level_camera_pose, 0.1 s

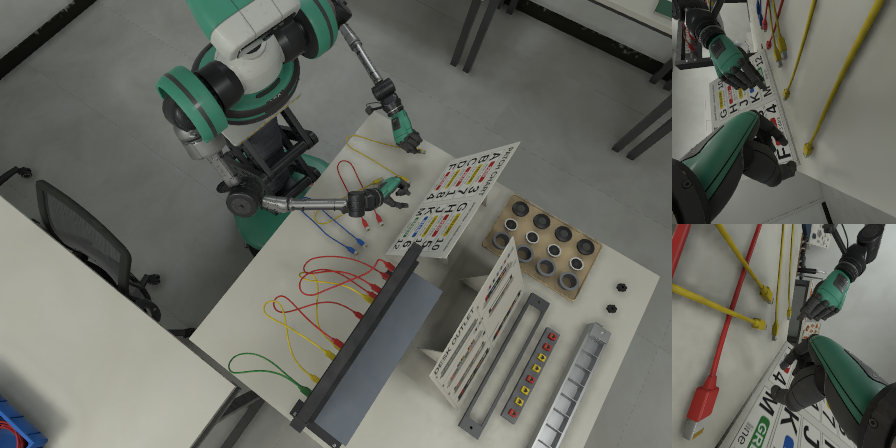R 223 1260 573, 80 58 -16, 20 -1 98, 16, tips 16 25 124, 16 68 125, 7 44 74, -10 40 66, -21 40 59. L 277 1264 775, 80 58 -17, 20 0 98, 15, tips 15 -26 124, 15 -68 125, 6 -43 74, -10 -40 66, -21 -39 60. Base. Camera 1310, 0 93 36, 100 0 0
R556815393580558484520499598016t500500500i500500500m500500500r500500500l500500500 L569816444580558483520500598015t500500500i500500500m500500500r500500500l500500500 B500500500

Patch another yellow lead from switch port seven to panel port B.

Rm500499500l499500499 L570819444580558482522500598015i499500500m500500499r500500499
